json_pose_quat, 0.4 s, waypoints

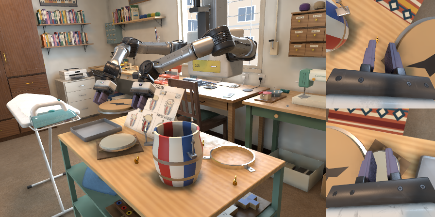R 759 -121 255, 62 17 -76, 26 -97 0, 21. L 697 101 255, 61 18 -77, 27 -96 0, 21. Base. Camera 1289 917 536, -64 -71 -29, -73 68 -7
{"right": {"position": [0.759, -0.121, 0.255], "rotation": [0.044, -0.931, -0.124, -0.341], "gripper": 0.021}, "left": {"position": [0.697, 0.101, 0.255], "rotation": [0.049, -0.932, -0.130, -0.335], "gripper": 0.021}, "base": [0.000, 0.000, 0.000]}

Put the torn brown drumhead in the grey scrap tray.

{"right": {"position": [0.758, -0.116, 0.255], "rotation": [0.048, -0.931, -0.123, -0.339], "gripper": 0.022}, "left": {"position": [0.698, 0.099, 0.256], "rotation": [0.046, -0.931, -0.125, -0.339], "gripper": 0.022}, "base": [-0.001, -0.013, -0.034]}
